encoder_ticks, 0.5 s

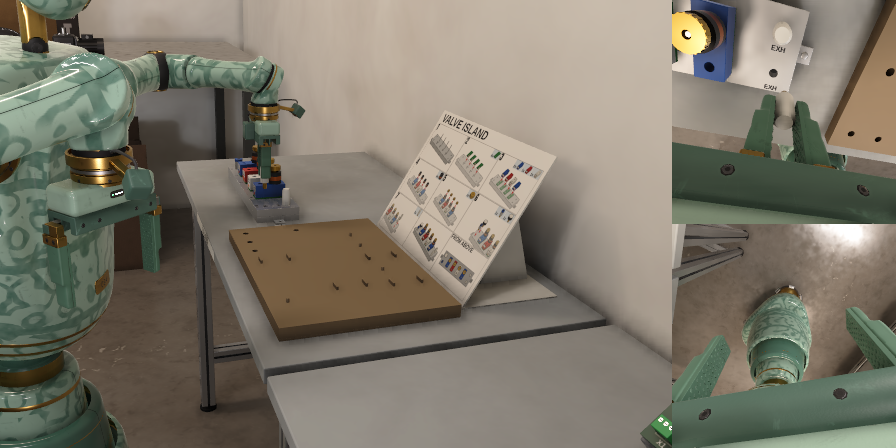R joints 148 85 -117 138 -116 126 -141, 311 -340 182, 0 0 -100, -50 -86 0, 110. L joints 113 92 -102 120 127 -111 86, 363 443 94, 0 -2 -100, 37 -93 1, 18. Torso joints 291. Base. Camera 607 -1057 520, -5 94 -34, 100 6 3
3726,3020,715,3620,725,3482,449,110,3334,3099,885,3415,3496,782,3024,18,291,0,0,2048

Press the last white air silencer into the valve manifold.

3726,3019,715,3620,725,3482,449,110,3285,3108,849,3392,3402,882,2944,0,291,0,0,2048
